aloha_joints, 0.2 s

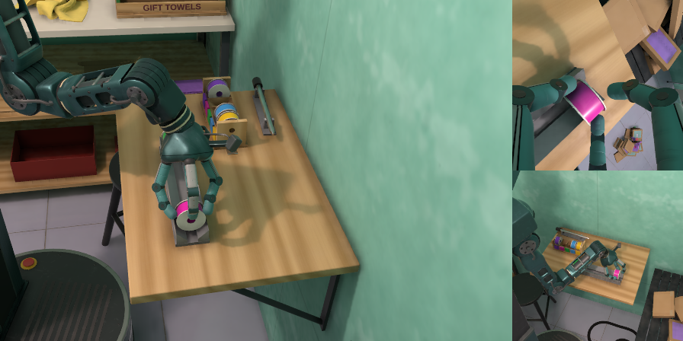R joints 21 6 109 11 -82 106, 468 -195 911, 14 -54 -83, -73 -62 28, 46, tips 0 -36 152, 19 11 149, -32 18 152. Torso joints 742. Base. Camera 550 -903 1610, 3 77 -64, 100 3 8
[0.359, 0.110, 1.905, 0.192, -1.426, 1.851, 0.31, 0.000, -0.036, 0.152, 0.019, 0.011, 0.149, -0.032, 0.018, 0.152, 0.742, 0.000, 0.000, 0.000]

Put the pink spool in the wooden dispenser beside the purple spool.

[0.317, 0.127, 1.988, 0.167, -1.516, 1.905, 0.21, 0.000, -0.027, 0.150, 0.018, 0.011, 0.149, -0.020, 0.011, 0.149, 0.742, 0.000, 0.000, 0.000]
